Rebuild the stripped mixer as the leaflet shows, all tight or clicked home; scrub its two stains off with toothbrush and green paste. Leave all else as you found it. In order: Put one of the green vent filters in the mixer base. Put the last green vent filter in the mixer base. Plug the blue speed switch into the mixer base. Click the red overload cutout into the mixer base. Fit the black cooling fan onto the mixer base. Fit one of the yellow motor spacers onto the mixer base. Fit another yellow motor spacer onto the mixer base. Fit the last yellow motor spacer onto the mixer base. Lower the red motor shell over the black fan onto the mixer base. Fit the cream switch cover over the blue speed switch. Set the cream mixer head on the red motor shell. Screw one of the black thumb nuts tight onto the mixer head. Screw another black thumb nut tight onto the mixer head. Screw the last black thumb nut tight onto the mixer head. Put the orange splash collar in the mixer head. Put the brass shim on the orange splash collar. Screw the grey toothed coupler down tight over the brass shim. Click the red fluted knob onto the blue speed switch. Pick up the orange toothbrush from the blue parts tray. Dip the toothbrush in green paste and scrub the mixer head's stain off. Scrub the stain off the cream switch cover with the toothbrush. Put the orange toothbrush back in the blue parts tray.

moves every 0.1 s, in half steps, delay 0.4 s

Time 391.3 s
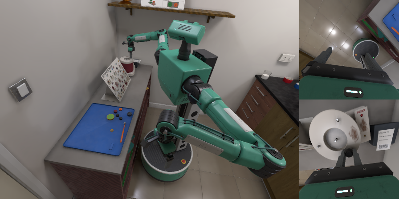C539 R454675662499600500510500599024e538597626 L522649336501600500463500593110e610616316

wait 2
R502484499
R502460499
R502452489500494500500e509494499
R500460471500480500500e513496498
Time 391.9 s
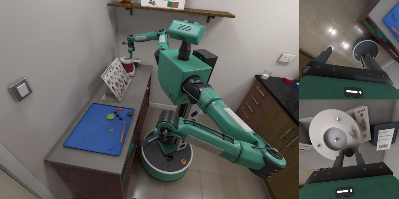C539 R454675661500600500510500599036e538597626 L522649336501600500463500593110e610616316

R496472442500462500500e518496498
R495486411500440500500e522496497
R494496390500426500500e522496497
R494502378500420500500e512502499
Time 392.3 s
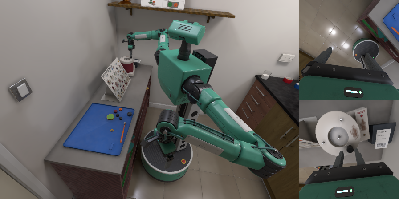C539 R454668660500600500506500600036e539596626 L522649336501600500463500593110e610615316

R494508375499416498500e503504501
R494512375497416499500e494506502
R494516375497416499500e488508504
R495516377498416501500e476512504
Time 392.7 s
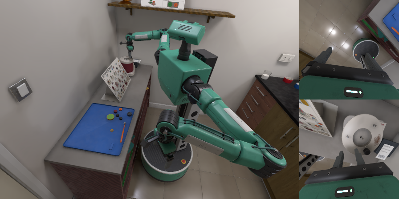C539 R452666640499600501461499592036e543595625 L522649336501600500463500593110e610615316

R497518376500416500500e467514505
R500518376500416500500
R498520377499416498500
R498522377499416498500
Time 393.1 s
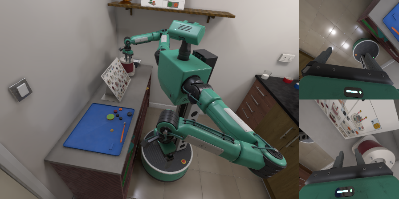C539 R451669612499600500414499550036e542596626 L522649336501600500463500593110e610615316

R498522377497418499500e425524501
R501522378497418499500e417532496
R502524380500418500500e408536493
R502526380500418500500
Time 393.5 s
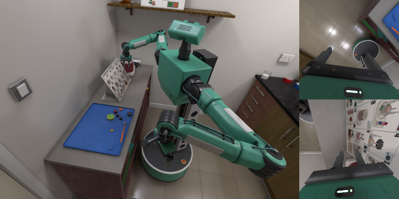C539 R450673585500600501401500488036e533599627 L522649336501600500463500593110e610616316

R501524378498418501500
R501526378498418501500
R502526380500418500500
R503528381500418500500
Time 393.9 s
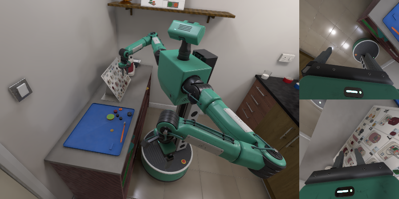C539 R449678558500600500427500432036e515605626 L522649336501600500463500593110e610616316

R505530380499418498500
R505530380499420498500
R505532380498420501500e394556403
R506532382498418501500e404546399
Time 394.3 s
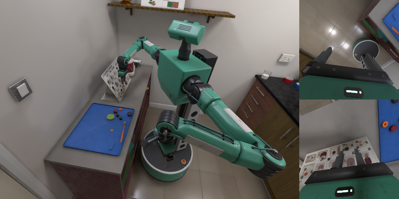C539 R449684531499600500481500402036e489615618 L522649336501600500463500593110e610616316

R508532381500418500500e411544392
R506534382500420500500e422544384
R507538383498420501500e436540382
R507542383498422501500
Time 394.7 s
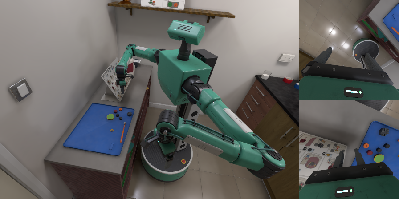C539 R450692505500600500542500409036e464629600 L522649336501600500463500593110e610616316

R508546388500424500500
R509550394499426498500
R507548415497440499500
R506548442498460501500
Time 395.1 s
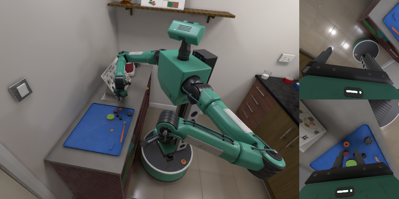C539 R451700478500600501587501450036e447638574 L522649336501600500463500593110e610616316

R503536473498478501500
R502514492
hold
hold
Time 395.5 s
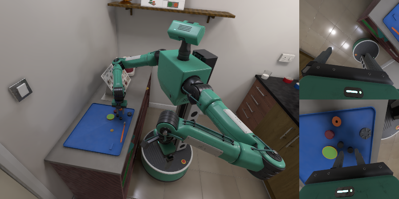C539 R453711457500600501600500497036e440645550 L522649336501600500463500593110e610617316

hold
hold
R501500504
R499500506
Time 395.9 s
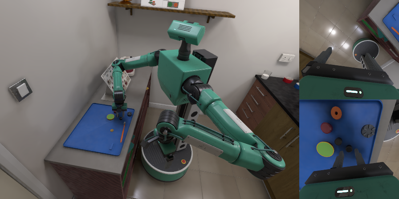C539 R453714454499600500600501504036e440647546 L522649336500600500463500593110e610616316

hold
hold
hold
R502518503
R502536503499502498500
